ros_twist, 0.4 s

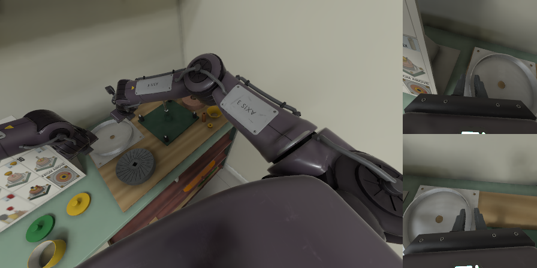R 709 127 938, 54 34 -77, 53 -85 0, 20. L 598 301 939, 55 34 -77, 53 -85 0, 20. Base. Head -25 54. Camera 123 -29 1441, 52 -25 -82, -43 -90 0

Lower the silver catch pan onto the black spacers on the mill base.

right_twist: {linear: {x: -0.003, y: -0.001, z: -0.006}, angular: {x: 0.00, y: 0.00, z: 0.00}}
right_gripper: {position: 0.020}
left_twist: {linear: {x: 0.002, y: -0.003, z: -0.006}, angular: {x: 0.00, y: 0.00, z: 0.00}}
left_gripper: {position: 0.020}
cmd_vel: {linear: {x: 0.000, y: 0.000}, angular: {z: 0.000}}
head: {pan: 0.00, tilt: 0.00}
